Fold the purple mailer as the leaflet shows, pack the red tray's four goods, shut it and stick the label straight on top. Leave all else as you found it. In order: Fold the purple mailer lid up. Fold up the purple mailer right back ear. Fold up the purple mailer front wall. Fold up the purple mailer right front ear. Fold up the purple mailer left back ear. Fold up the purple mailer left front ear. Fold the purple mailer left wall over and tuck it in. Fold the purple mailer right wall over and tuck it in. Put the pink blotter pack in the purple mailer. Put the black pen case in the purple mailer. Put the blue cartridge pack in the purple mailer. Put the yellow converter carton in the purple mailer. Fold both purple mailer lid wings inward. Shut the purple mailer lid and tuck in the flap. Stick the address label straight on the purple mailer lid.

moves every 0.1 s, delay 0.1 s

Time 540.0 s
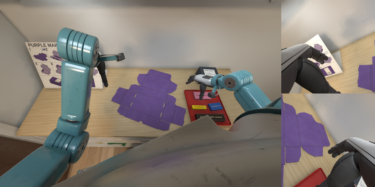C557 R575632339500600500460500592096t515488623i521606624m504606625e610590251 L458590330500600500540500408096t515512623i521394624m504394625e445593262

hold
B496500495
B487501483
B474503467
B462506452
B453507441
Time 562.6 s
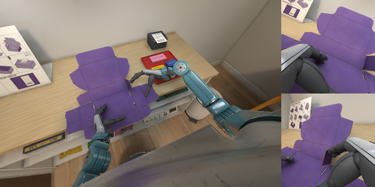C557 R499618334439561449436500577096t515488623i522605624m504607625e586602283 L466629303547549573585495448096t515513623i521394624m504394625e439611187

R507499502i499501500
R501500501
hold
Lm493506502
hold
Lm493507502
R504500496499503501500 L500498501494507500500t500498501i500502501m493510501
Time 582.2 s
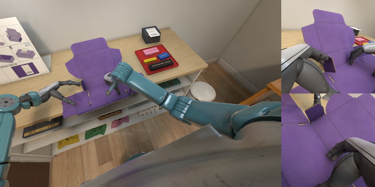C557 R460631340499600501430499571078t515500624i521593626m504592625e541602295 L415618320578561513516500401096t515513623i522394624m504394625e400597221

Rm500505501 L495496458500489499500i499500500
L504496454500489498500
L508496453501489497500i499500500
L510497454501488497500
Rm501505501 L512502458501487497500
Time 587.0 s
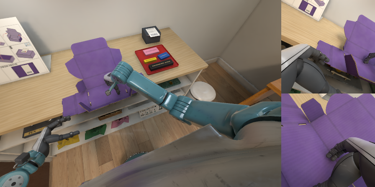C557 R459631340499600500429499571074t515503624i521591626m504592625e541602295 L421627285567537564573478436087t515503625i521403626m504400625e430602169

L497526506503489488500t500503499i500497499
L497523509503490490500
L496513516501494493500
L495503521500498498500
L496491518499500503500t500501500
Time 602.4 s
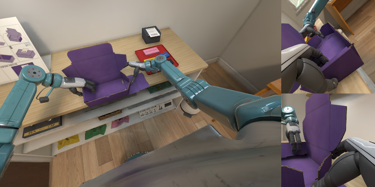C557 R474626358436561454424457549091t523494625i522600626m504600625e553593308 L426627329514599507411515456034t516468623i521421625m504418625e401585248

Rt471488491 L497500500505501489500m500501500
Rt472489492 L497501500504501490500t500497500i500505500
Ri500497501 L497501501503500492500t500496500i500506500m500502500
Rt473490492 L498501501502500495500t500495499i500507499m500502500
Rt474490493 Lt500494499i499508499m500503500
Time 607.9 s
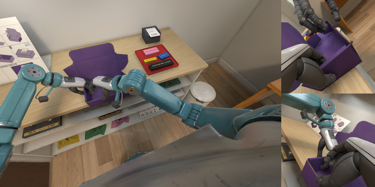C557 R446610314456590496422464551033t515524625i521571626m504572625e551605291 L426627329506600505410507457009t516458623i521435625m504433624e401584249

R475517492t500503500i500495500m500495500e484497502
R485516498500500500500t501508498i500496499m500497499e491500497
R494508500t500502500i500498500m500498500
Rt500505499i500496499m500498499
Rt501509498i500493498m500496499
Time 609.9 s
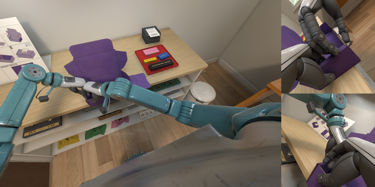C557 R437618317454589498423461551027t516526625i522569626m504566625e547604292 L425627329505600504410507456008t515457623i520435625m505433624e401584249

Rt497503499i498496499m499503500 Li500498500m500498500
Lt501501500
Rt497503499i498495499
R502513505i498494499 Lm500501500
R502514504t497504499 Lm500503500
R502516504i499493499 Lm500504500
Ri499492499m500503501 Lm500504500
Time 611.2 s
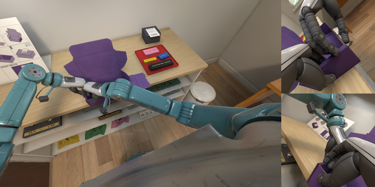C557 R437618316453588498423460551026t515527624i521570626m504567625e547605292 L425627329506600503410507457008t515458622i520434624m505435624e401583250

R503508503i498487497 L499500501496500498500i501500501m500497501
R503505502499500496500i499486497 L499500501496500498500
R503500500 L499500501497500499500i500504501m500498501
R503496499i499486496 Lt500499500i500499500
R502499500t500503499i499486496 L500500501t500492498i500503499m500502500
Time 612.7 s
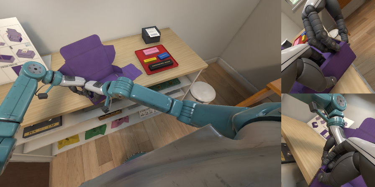C557 R438618317454589498423461550022t516528624i522563624m504566625e548604293 L425627329508600498410506456013t514464624i520438624m504436624e402582253

Lt501501499i500498500
Rt500501500i498500501 Lt501501499i501500500m500501500
Li500501500
Ri497499500m502503501
Ri497500500m502502501 Lt500501500i500499500m500499500
Lt500507501i500496500m500496500
Rm502502500 Lt500509501i500495501m500495501
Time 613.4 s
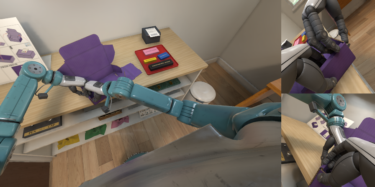C557 R438618318454589498423461550024t516528624i522565625m504568626e548604293 L425627329508600498410506457016t515466623i521436624m504435624e402582253

R500516502t499500499m502501500 Lt500508501
Ri497500500 Lt500505501i500497501
Rt499500500i497501501m502500500
Ri496501501
R500517502t500501500i498500500m501498499
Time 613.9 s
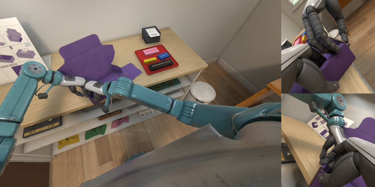C557 R438618318453589498423461550025t515527624i522565625m504569626e548604293 L425627329508600498410506457030t515476624i521431625m504431625e402582253

Rt500505499i499497499m500497499
R501518503t500507498m500496499
hold
R501518502t500507498i499496499
Ri499495500
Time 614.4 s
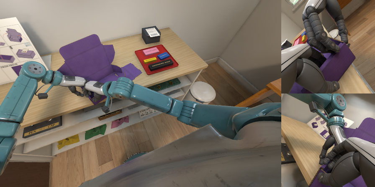C557 R438618318453588498423460550021t515529623i522565624m504565625e548604293 L425627329508600498410506457030t515476624i521431625m504431625e402582253

R501518502
Rt501506499
Rm500499500
Rt500505499
Rt500504500i499496500 L498502502
Rt500502500i499497500
Rt500501500i499498500m500501500
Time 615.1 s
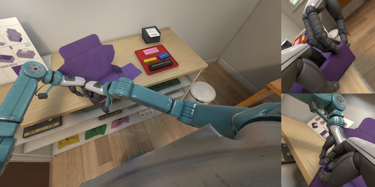C557 R438618318453588499423460550019t516530624i522565625m504564625e548605293 L425627329508600498410506456030t515476624i521431625m504431625e402582253

Rt500499500 L499502501
Ri499499500m500502500
Rt500499500i499499501
L499501501500497500500t500499500i500501500m500501500
R501516502t500501500 L499502501500490501500
R501515502i499498500 L499502501501486502500t500498500m500499500e491507484
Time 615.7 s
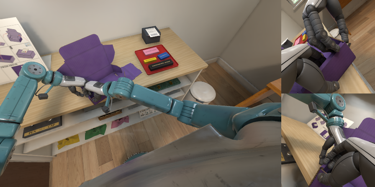C557 R438618318453588498423460550023t516528624i522566625m504566625e548605293 L425627329508600498413506451029t515475624i521431625m504431625e401583251

R502514501 L499503501501484503500t501493499i500504499m500501500
R502513501 L500502501501484503500t500498500i500502500m500502500
R502511501i499498500 L500502501502485503500t500496499i500503500m500501500
L499501501502488502500t501488497i500508498m500504499
Lt500501500i500499500m500501500
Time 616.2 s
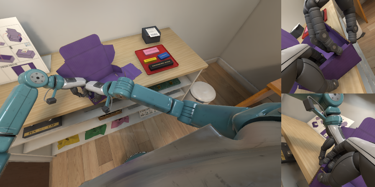C557 R439618317454589498423461550024t516528624i522567625m504566625e549604292 L425628329502600503429503430020t515469623i521436625m504433625e399587243

Lt501494499i500504499m500503500
Lt499506502i500497502m500501501
Lt499500501i500502501m500504500
Lt499500501i500502501m500504500
Lt500497500i500504500m500505500
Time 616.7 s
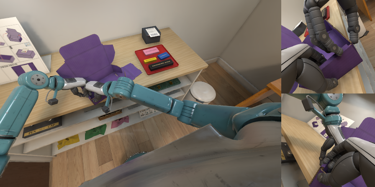C557 R439618317454589498423461550024t516528624i522567625m504566625e548604292 L425628329502600503430503429016t515468624i521437626m504437625e399587243

Lt501494498i500505498m500502499
Lt500499500i500502500m500501500
Lt500496499i500504499m500501499
Lt501490497i500508498m500504499
Lt502480492i499515494m500507497
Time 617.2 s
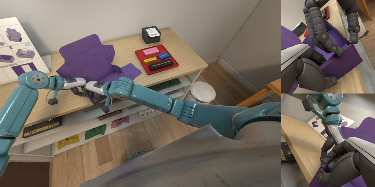C557 R439618317454589498423461550024t516528624i522568625m504566625e548604292 L425628329502600503430503429007t515463623i521442625m504440624e399587243

Lt503477490i499516493m500508497
Lt503477490i499516493m500508497
R502505499
R505495496 Li499516493
R506486495499501498500 L500501501500501500500
R504479495500502499500t499498500i500499500m500501501 L499501501500502500500
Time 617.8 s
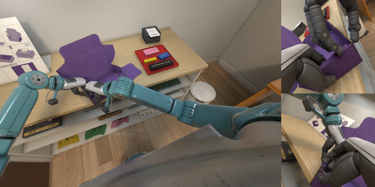C557 R441616316456590498422463551022t516529624i521566625m504566625e549604292 L425628329502600503430504429004t515461623i521443624m504442624e399587242

R506480498499503500500t499495500i500504500m500503500e501496507 L500501501500504500500
R513485504m500503500e511494511 L500501501500507500500
R525491511498501501500t500494500i500505500m500505500e525494511 L500501502499508500500
R537495518497500502500t500493500i500507500m500507500 L499501502499509500500
R544498522496500503500t500495500i500505500 L499501502500510500500
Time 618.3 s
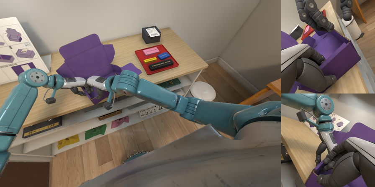C557 R449608318455589497424464554032t515523624i521570625m504570625e558602297 L425628330503600502423503437004t516462623i520443625m504443624e400585246

R545499524496500503500t500492500i500509500m500509500 L499501502500511500500
R545500524496500503500t500496500i500503500m500504500 L499501503500511500500
R544501524496499503500t500492500i500508500m500507500 L499501503500510500500t500478490m501505498
R544505525495499504500t500496500i500503500m500503500 L499501502500509500500
R542509527494499505500t500492500i500508500m500508500 L500501501500508500500
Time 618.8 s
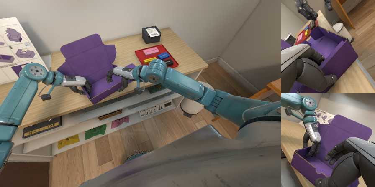C557 R472608331450586490426464556051t515514624i521580625m504580625e583594300 L424628331503600502412504452003t517461623i520443625m504444624e402582252

R541512528493498506500t500497500i500503500m500503500 L500501501500506501500
R541513529493498506500t500493500i500507500m500507500 L499501501500506501500
R541512530493499506500t501497500i500503500m500503500 L499501501500506500500
R541512529493499506500t501492500i500508500m500508500 L500501502500506500500
R532509522495499505500t500491500i500509500m500509500 L500501501500504500500
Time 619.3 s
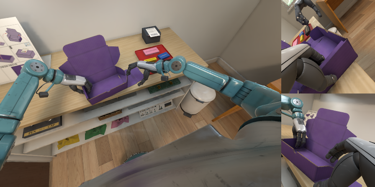C557 R494614346442579479428463559066t515507624i521587625m504587625e597584300 L424628331503600502407504463003t517461623i520442625m504444624e403579255

R515504510
Rt500495500 Lt498478490i500517493m500504498
R499500499500500500500
hold
hold
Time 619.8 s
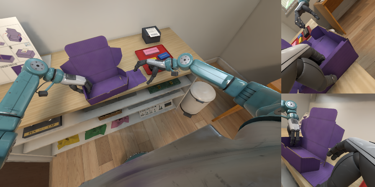C557 R500615350440576476429463560083t515498624i521596625m504596625e598584299 L424628332503600502406504465003t517461623i522443625m504444624e404579256

R491504516495501500500t500499500i500501500m500501500
R483509532490503500500t500498500i500502500m500502500
R480510540489503501500i500502500
R481510539489503500500t500498500i500502500m500502500
R480510538489504500500i500502500m500502500
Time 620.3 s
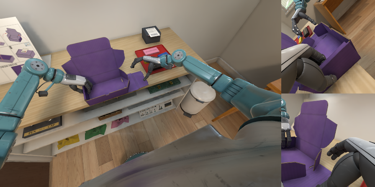C557 R493619363438572468432470567087t515496624i521598625m504598625e581587308 L424628332503600502406504465003t516461623i523443625m504443624e404579256

R479510536489504500500t500498500
R475511522492503500500t500499500
R471512507496502499500
R467514493
R467513487
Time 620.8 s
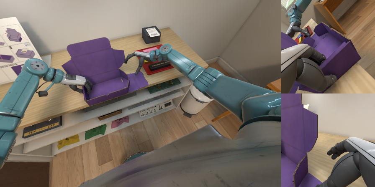C557 R480624373437567461434481573091t515494624i521600625m504599625e560586315 L424628332503600502406504465003t516461623i523443625m504443624e404579256

R478513490
R492511497
R500510500 Lm501506497
R501509499
R503508493500499501500
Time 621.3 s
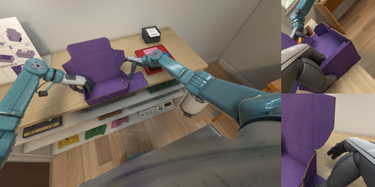C557 R472629370437567461435481573091t517494624i521600625m504599625e556587313 L424628332503600502406504465003t516461623i523443625m505443624e404579256

R505507485500498502500
R507506481t495499500
R507505479501499502500t493496499
R507505479501499503500t492494498e522511487
R507505480t491493498
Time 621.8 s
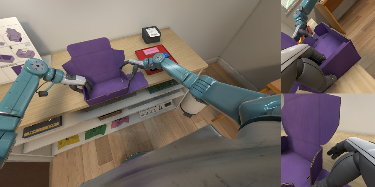C557 R475629363435565460434479572086t520499626i521600625m504599625e564592309 L424628332503600502406504465003t516461623i523443625m505443624e404579256

R505505486500499501500t490491497
R503505493t489491497
Rt488491497
Rt488490497
Rt488490496 Lt499481491i497515493
R502506498502499501500t487489496 Lt498484494i497513495m500505498
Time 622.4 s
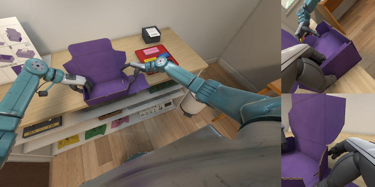C557 R476629359434563459434478572087t518497625i521600625m504599625e567593307 L424628332503600502406504465004t516461623i522443625m505442624e404579256

R502507498503498501500 L499501501499499500500t498489496i498510497m500504499
R502508497503497501500t486489496 L499501501500498500500t500496499i500503499m500501500
R502509497t485489495 L500501501500498500500t501500500i501500500m500500499
R501509497502497501500t484488495 L500501501500498500500t501501500i501499500m500499500
R501510497503497501500t483488494 L500501501500498500500t500499500i501500500m500500499
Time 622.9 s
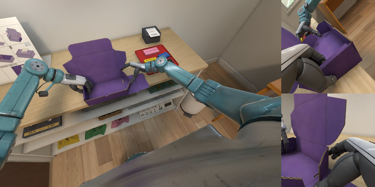C557 R476628359434562458433475570089t519496625i521600625m504599625e566593307 L424628332503600501407504463007t516463623i522442625m505441624e403579256

R502510496503497501500 L500501500500498500500t500500499i501500500
R502511495504497501500t482488494 Lt500503500i501496500m500496500
R502509494508494504500t480488494 L500501500500499500500t499507500i500493499m500493500
R502508493511492507500t480487494 Lt499509501i500493500m499493501
R502509493511493507500t478487493 L500500501t499506501i499494500m499494501
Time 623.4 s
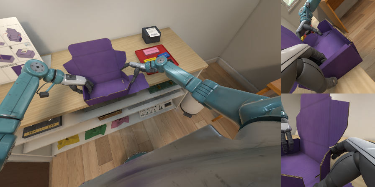C557 R475627358433561458430466562089t521496625i520600625m504599625e563593307 L424628332503600502408504461019t515469623i523435625m505434624e403580254

R502510493509494504500t476487493 Li498496500
Rt475486492 Lt500498500i498500500m500499500
R501512495505498501500t474485491 Lt501488498i499508499m500504499
R501513496504499501500t473485491i502500500 Lt502479493i499515496m500508497
Rt472486491 Lt503474490i499519494m500510497
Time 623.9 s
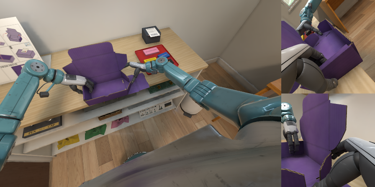C557 R475627357433561458428460557089t520496625i520600625m504599625e562594307 L424628332503600502408504461013t516463623i521437625m504434624e403580255

Rt473486491
Lt502483493m500505499
Ri501499501 Lt502483493i500512496
Lt502482493m500505499
Lt502481492i500513495m500506498
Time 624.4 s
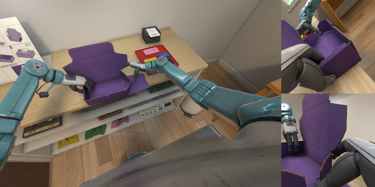C557 R475626358433561458428460558090t519495625i522601625m504599625e562594307 L424628332503600502408503461004t516459622i521441624m504439623e403580255

Rt475487491 Li499514495
Lt502480492m501507498
Rt476487492i500498500
Rt477487492
Ri500498500
Rt476487492
R507510499t478484491i500501500m501503500
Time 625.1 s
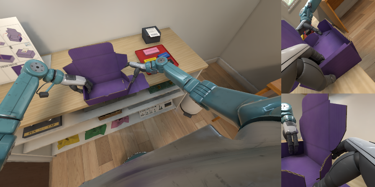C557 R475626358433561458428460558090t520495625i521600625m504599625e562594307 L424628332503600502408503461004t515459622i520441624m505440624e403580255

R513502503t479484491
R524495509t480484492m500502500
R536493515t485487493i500501500 Lm500508496
R540492510504500499500t499504501i500498500m500499500
R536488498505503496500t506515505i500495501m500497500
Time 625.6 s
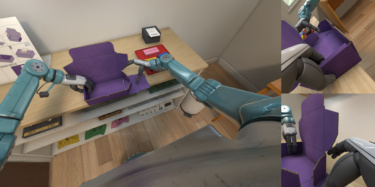C557 R486624362433562460428460557096t506482620i521602625m504602625e570592307 L424628332503600502408504461004t515459622i520441624m505439624e403580254

R528483482507505493500t509524507i499490502m500495501e554495481
R520481470508507491500t506529505i499485502m500492501
R508482464508507490500t503501500i500498499m500496500
R488484465507505492500t501494498m500496499 L500501500
R472485467507502494500t500494497i501504498m500496499
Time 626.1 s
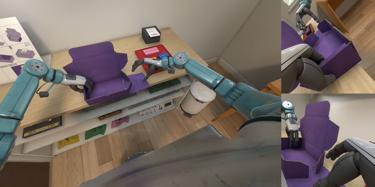C557 R496616350441577476428463559071t515506626i521590627m504594626e595586300 L424628332503600502408504461004t515459622i520441624m504440624e403580254

R464486469507501494500t500498499i500498500m500495500
R462487470506501494500t500505499i500495500m500495500
R461487471506501494500t500505500i500495500m500495500
R461489472506502494500t500509500i500492500m500492500
R461494475506502496500t500505500i500496500m500495500
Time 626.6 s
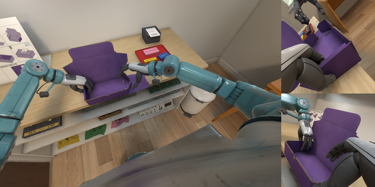C557 R477609334449585487426464556067t515506624i521588625m504587625e585590302 L424628332503600502408504461004t515459622i520441624m504440624e403580254

R460499477505501497500t500508500i500492500m500492500
R458503477504500497500t500510500i500496500m500495500
R457504478504500497500t500511500i500492500m500492500
R457504478503501497500t500510500i500490500m500495500 Lt502481491m500509495
R458504478503501497500t500510500i500488500m500492500
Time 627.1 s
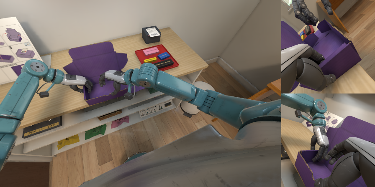C557 R456609321454589495424464554044t515519624i521578626m504577625e562600299 L424628332503600502408504461004t515459622i520441624m504440624e403580254

R459506479503500498500t500501500i500499500m500499500
R464509483503500499500t500507498i500495498m500496499
R474515491502500499500t500501500i500496500m500497500
R485517498t500503500i500495500m500496500
R494511501m500496501
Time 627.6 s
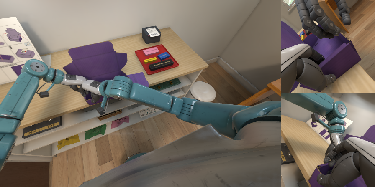C557 R438614313457590499423464553028t515526624i521568625m504571625e546603294 L424628332503600502408504461004t515459622i520441624m504440624e403580254

Rt500502500i500498500m500499500
Rt501512497i500492498m500496499
Rt499500500i500499500m500499500
R500500502i500502500m500498500
R500501508500499500500t499494502
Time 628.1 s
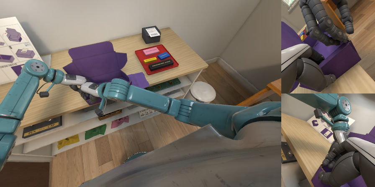C557 R437616313457590499423464553019t516532623i521563625m504567625e546603294 L424628332503600502408504461004t515459622i520441624m504440624e403580254

R499503513500498500500
R499505512t500499500
R500507508
R501510505 Lt502482492i501514495
R502514504t498503499i500501501
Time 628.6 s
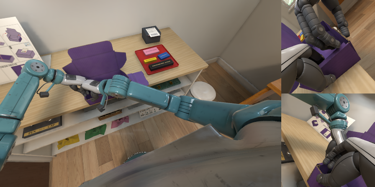C557 R436617318456590498423463552026t517525625i521566625m504566625e546602296 L424628332503600502408504461004t515459622i520441624m504440624e403580255

R503517503t498502500i500503501m500501500 L501500500499500500500
R503519502t498505499i500499500m500499500
Rt499508498i499496499m500498499
Rt499510498i499493499m500497499
R501517501t499509498 L501499499
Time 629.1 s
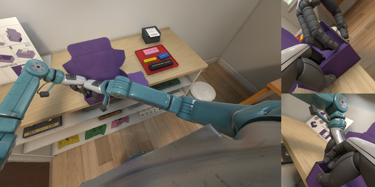C557 R437618319454589499424461552022t517529624i522568625m504565625e547602296 L424628332503600501408503460004t515459622i522441625m504440624e403580255

Ri499493499
Rm500499500
R501516500t498504499i499494499
R501514498t498503499 L502499498500501499500
R501512495499501495500t498502500i499495500m500501501 L502499496
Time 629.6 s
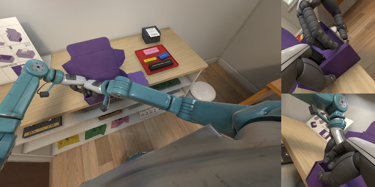C557 R437618319453588499424461552019t517532623i522568625m504563624e547603295 L424628332503600501408503460004t515459622i522441625m504440624e403580255

R501510493t498501500i499496500 L503499495500502500500
R501509494499501496500t498500500 L503500495t502486495i499510496
R501509496 L502500497t502490496i499508497m500507496
Rt498500500i500496500 Lt501494498i499505498m500504498
Rt499499500 Lt500498500i500501500m500501500
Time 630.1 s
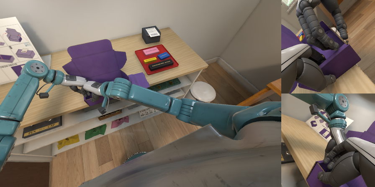C557 R437617317455589499424462553021t516531624i521569625m504564625e547603294 L425628330503600502408503462005t515460623i521441625m504440623e402581253

Ri500497500 Lt500500499i501499500m500499500
Rt499499500 Lt500500499i501498500m500498500
Rt499498500m500502500 Lt501501499m500498500
Lt501500500
Lt501504500i500496500m500495500
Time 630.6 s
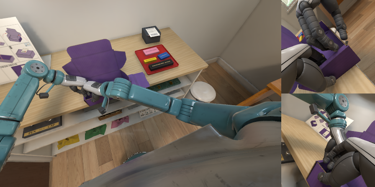C557 R437618317455589499424462553024t515529624i521570626m504565625e547603294 L425628330503600502408503462010t514463622i522439625m504438624e402581253

Rt500498500m500501500 Lt501510501i499495500m500495501
Lt501511501
Ri500495499 Lt500508501i499497500
Ri500494499 Lt500503501
Lt500501501
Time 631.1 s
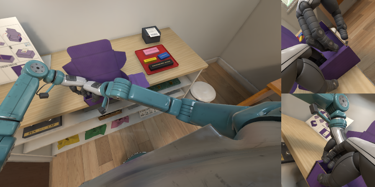C557 R437618317455589499424462553026t515527624i521570626m504566625e547603294 L425628330503600502408503462025t515473624i521433625m504433625e402581253

R500500500500500500500i499493499
Ri499492499
R499501500
Ri500500501
Ri500502500
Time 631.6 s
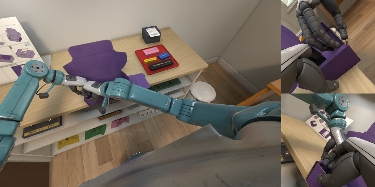C557 R437617317455589499424462553023t515527624i521563625m504566625e547603294 L425628330503600502408503462026t515474624i521433625m504433625e402581253

R500503499499500499500i501503500
R500508498499500498500i501503500 L500500500
R500509498499500497500i501503500 L501491500
Ri500502501 L501476500499500501500
L500465501499499502500
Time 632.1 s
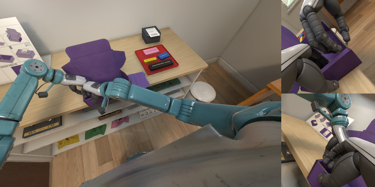C557 R437618316456590499424463553026t515527624i522568625m504566625e547603294 L425623330502600501408502462026t515474624i521433625m504433625e401579254

L500462502499498502500
R503500497t500499500i499501500m500502500 L501467502t500503500i500497501m500497501
R508484493499501498500i499500500 L502477501
R518475495497503500500t500494500i499505500m500507500 L505487501501501500500t500505500i500495500m501495500
R534480503494507502500t500490500i500509500m500509500 L510494501503502500500
